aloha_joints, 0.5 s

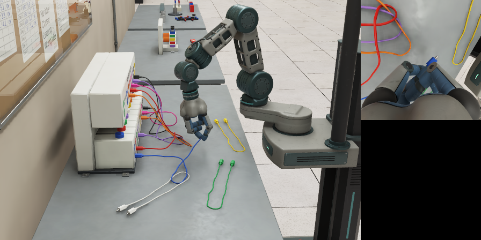R joints 30 -50 7 127 -8 55 -117, 434 33 61, -18 2 -98, -78 60 15, 0, tips 0 8 149, -23 0 93, 0 23 157, 16 0 121. Torso joints 575. Base. Camera 565 1698 789, -3 -93 -37, -100 4 -1
[0.524, -0.872, 0.126, 2.222, -0.138, 0.952, -2.041, 0.00, 0.000, 0.008, 0.149, -0.023, 0.000, 0.093, 0.000, 0.023, 0.157, 0.016, 0.000, 0.121, 0.575, 0.000, 0.000, 0.000]

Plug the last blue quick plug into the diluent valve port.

[0.452, -0.799, -0.063, 2.230, -0.117, 1.087, -1.509, 0.00, 0.000, 0.015, 0.144, -0.024, 0.000, 0.098, 0.000, 0.005, 0.148, 0.024, 0.000, 0.106, 0.575, 0.000, 0.000, 0.000]
